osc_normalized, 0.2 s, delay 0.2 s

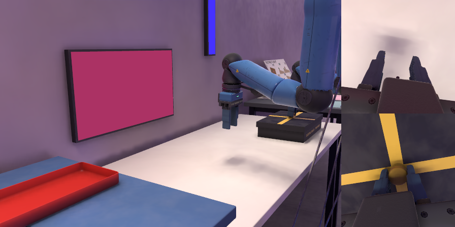R 334 -412 96, 14 0 -99, 0 -100 0, 31. L 395 126 139, 5 -2 -100, 0 -100 2, 45. Base. Camera -141 1179 403, 60 -78 -18, -79 -61 -3

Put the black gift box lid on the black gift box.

[0.004, -0.003, -0.005, -0.006, -0.001, 0.000, -0.51, 0.000, 0.000, 0.000, 0.000, 0.000, 0.000, 0.04, 0.000, 0.000, 0.000]
